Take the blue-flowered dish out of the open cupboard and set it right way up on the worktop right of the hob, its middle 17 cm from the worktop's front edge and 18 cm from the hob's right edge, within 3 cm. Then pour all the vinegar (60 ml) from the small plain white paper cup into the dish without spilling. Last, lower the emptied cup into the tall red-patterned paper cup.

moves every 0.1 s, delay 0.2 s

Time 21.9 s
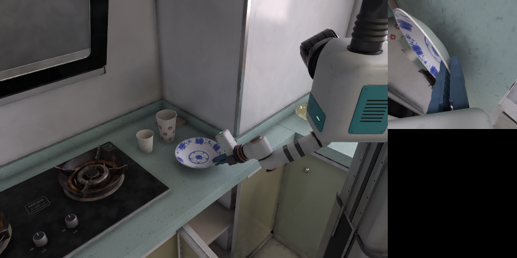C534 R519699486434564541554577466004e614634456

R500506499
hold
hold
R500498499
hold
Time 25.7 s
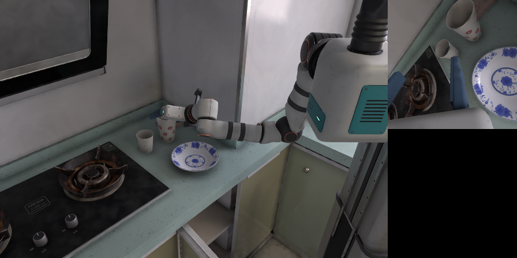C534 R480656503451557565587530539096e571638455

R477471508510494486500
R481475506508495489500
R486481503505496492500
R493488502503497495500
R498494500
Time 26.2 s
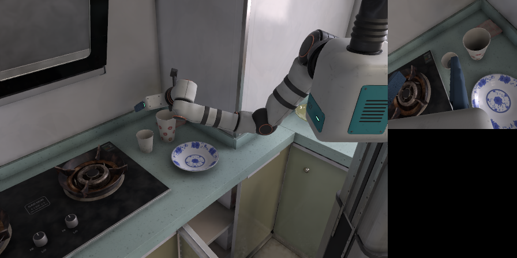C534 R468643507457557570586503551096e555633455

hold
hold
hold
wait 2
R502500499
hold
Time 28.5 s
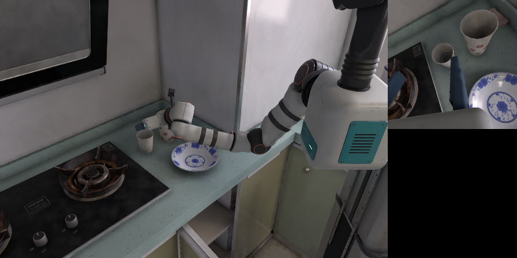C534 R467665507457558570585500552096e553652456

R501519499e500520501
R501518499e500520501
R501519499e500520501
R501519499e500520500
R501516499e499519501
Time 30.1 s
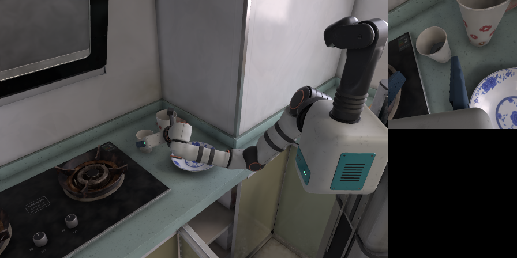C534 R464686511458557570585499552096e550669459

R490517519499499501500
R491513515
R490510511
R489509508
R489507506
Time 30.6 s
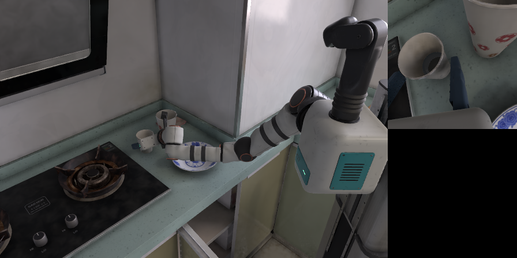C534 R458696521457558570585500552096e545665463

R493503503
hold
hold
hold
hold
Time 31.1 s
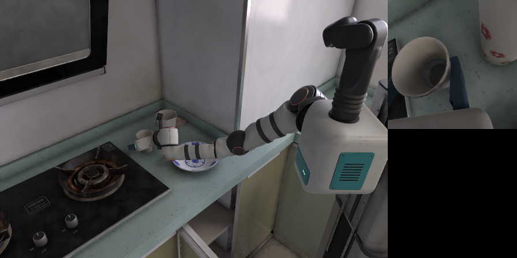C534 R453699524457558570585500552096e539659464

R501499500500500500460
R501499500500500500460
R501499499500500500460
R501499499500500500467
hold
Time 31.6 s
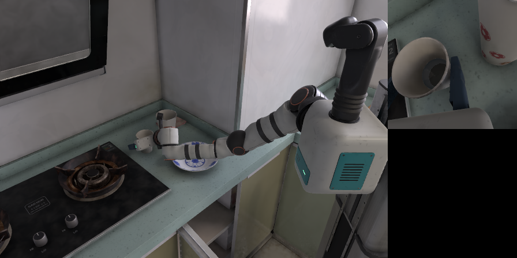C534 R453699525457558569585500553087e539659464

hold
R501494499
R501484498
R503478496501502500500
R507479491500505500500
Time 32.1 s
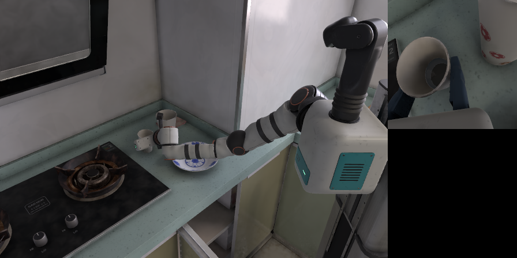C534 R453698524457558569585500553056e539659464

R513483484500508500500
R520487476501512500500
R524491471501514500500
R525493470500514500500
R526495471500514500500
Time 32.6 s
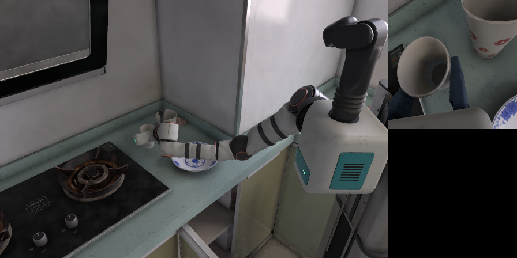C534 R458689518465558574590500543055e542663460

R527495472500515500500
R527495471500515500500
R527496470501514499500
R527497470501513499500
R527497471500513500500
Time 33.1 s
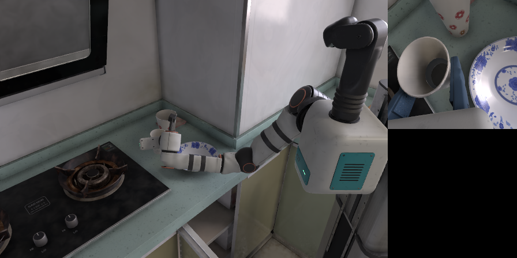C534 R472686502485558580598501518055e545667448

R524496476500512500500
R518496482501510500500
R512498488501506499500
hold
R502499498500501500500
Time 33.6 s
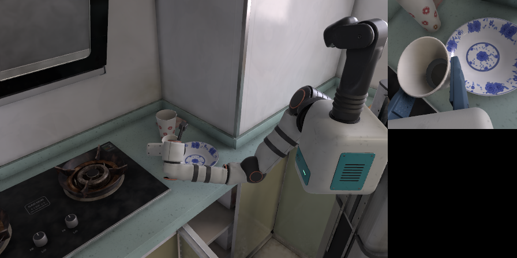C534 R486684488503557582600500496055e548668438

hold
hold
R500501500497501506500
R500502500493502512500
R501503501492503515500
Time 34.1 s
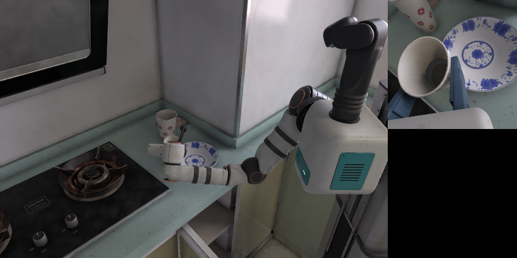C534 R486684487504558581600501494055e548668438

R501503501492503515500
R501503500491502515500
R500503500491502516500
R500503500492503516500
R500503500493503515500
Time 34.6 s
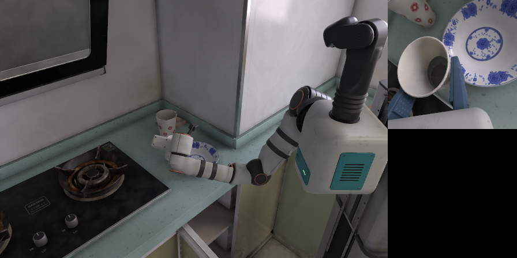C534 R486687488491569572596525488055e553671439

R500503501493502515500
R501504501492502516500
R501504500492502516500
R500503500493503515500
R500503500494503514500
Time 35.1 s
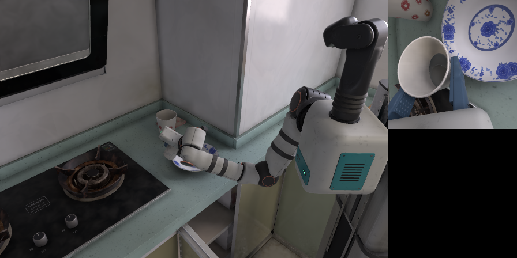C534 R486689489470574560582552476055e562676443

R500503501495502513500
R501502500495501511500
R501502500496501509500
R500502500497501508500
R500502500497501508500
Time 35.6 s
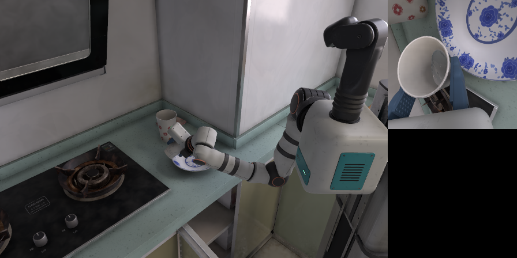C534 R486691489454571553566567466055e571679446

R500501500497501509500
R500500499497501509500
R500499499497501508500
R500499500497501508500
R500500500497501508500
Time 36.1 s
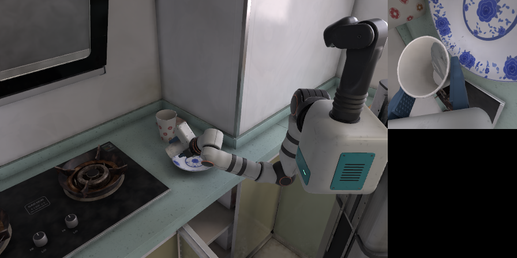C534 R486692490445567550554574461055e576680448

R500499499497502508500
R499498499497502509500
R499499500497501509500
R500498500497501508500
R500498500497501508500
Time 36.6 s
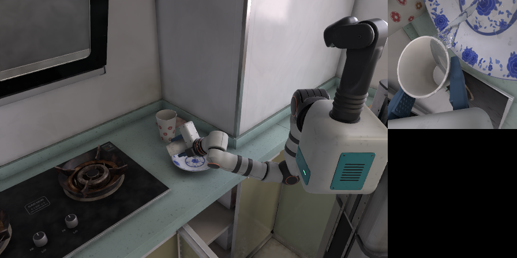C534 R485692490436560548540579455055e582681450

R500497500497501509500
R500497500497501509500
R500496500497501509500
R501495500497501509500
R501492500497502510500
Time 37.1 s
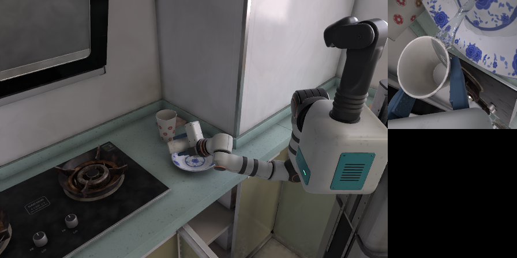C534 R485690490427551546526582449055e588681453

R500490500496502512500
R501490500496501512500
R501490501497502512500
R501491501497502511500
R501492500497501509500
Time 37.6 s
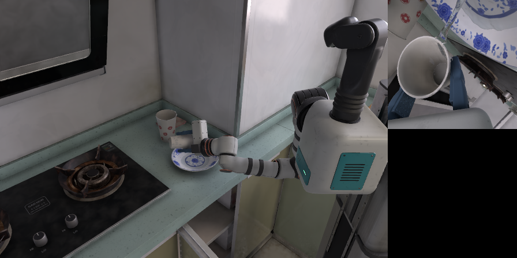C534 R485686491419539545507581442055e594680457

R501495499498501506500
R500498499
hold
hold
hold
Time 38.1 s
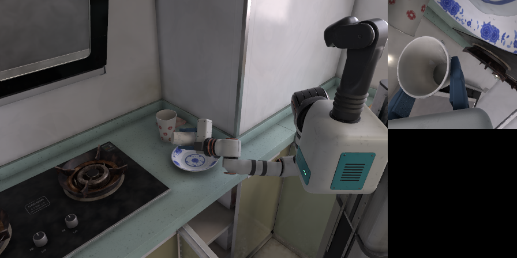C534 R486683491416529545494579439055e597679459

hold
hold
hold
R499500500
hold
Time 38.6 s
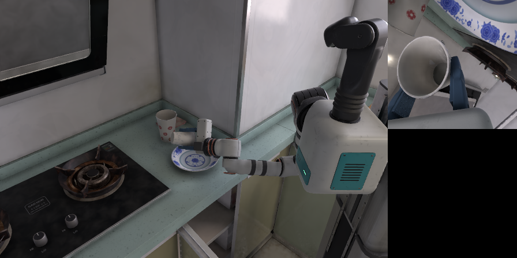C534 R486683492416529545494579439055e597679459

hold
hold
R500505498502499493500
R499511497504498487500
R498511496505497484500
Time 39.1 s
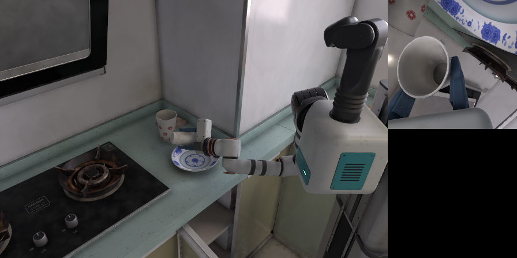C534 R486683492416530545496579439055e596679459

R498510497506497483500
R499507497506498483500
R500504497506498483500
R501501497506497483500
R502500498506498483500
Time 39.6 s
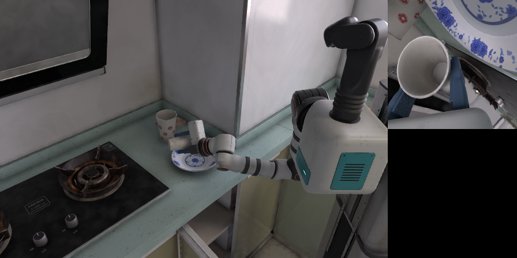C534 R485688491425548545521582447055e589681454

R502500498506498483500
R501500498507497483500
R500500499507497483500
R499500501507497483500
R497500502507497484500
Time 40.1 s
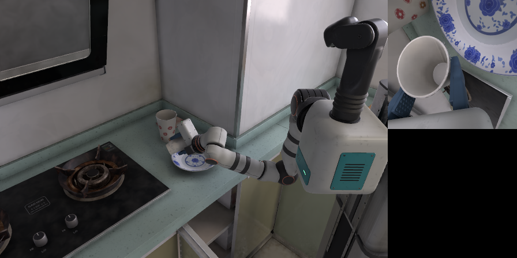C534 R485689490442565549550576459055e577680449

R496499504508496485500
R495499504509495485500
R494499505509496485500
R492500506509496485500
R491500507509495485500
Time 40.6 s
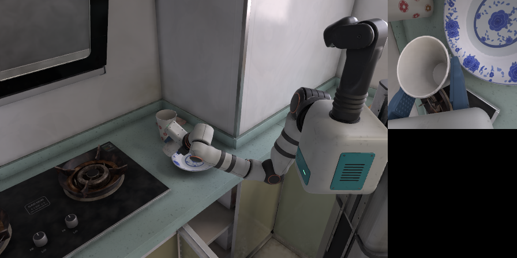C534 R483689492460572556575561475055e564677448

R490500508509494486500
R490500509509494486500
R489501509510494486500
R488501509510494487500
R488502510510494487500
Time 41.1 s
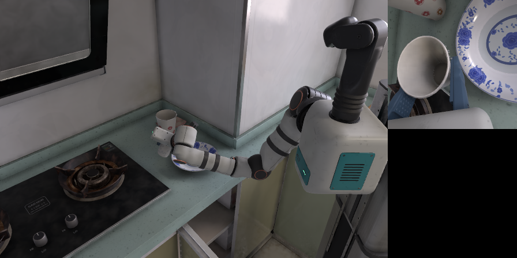C534 R478690496475572565592539492055e553672448

R487503511510493487500
R487504511510492488500
R487506510509493488500
R489509508508494490500
R492512506506495493500
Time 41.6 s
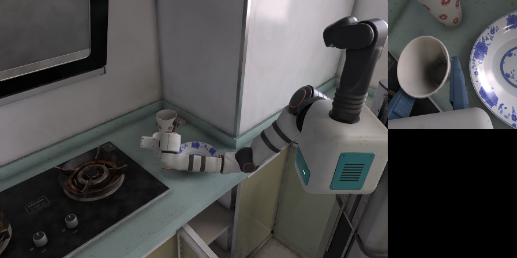C534 R470692503486562577599510510055e542664450

R496514503503497497500
R500513500
R501507499500499501500
R501502499
hold
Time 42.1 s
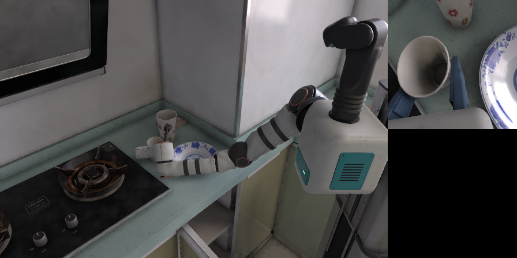C534 R467699506487557581599500516055e539662451

hold
R501500499500500500530
hold
hold
hold
